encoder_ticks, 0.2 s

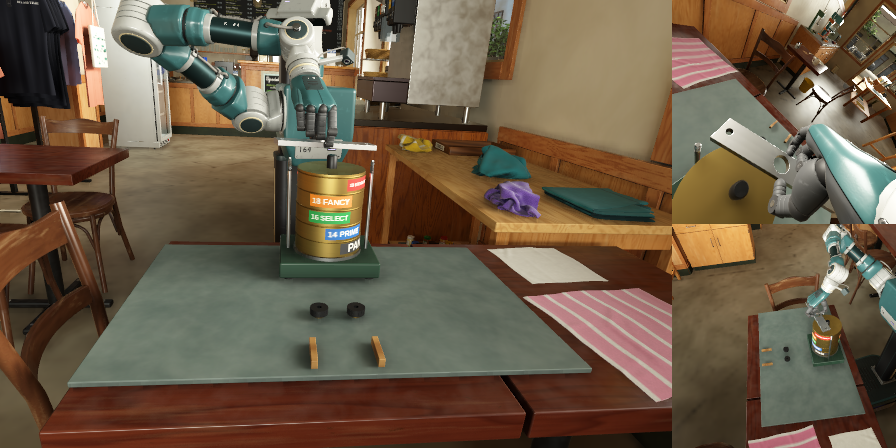R joints 136 46 -111 124 89 -70 76, 461 -68 278, -1 5 -100, 100 7 0, 20, tips 17 22 107, 17 71 107, 6 45 63, -10 42 56, -22 42 51. Torso joints 564. Base. Camera 1266 -282 412, -90 28 -33, 28 96 6
3596,2569,790,3464,3057,1251,2911,20,17,22,107,17,71,107,6,45,63,-10,42,56,-22,42,51,564,0,0,2048

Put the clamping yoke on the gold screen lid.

3634,2513,789,3492,3072,1197,3072,5,17,29,104,18,63,105,6,45,63,-10,41,57,-21,42,51,564,0,0,2048
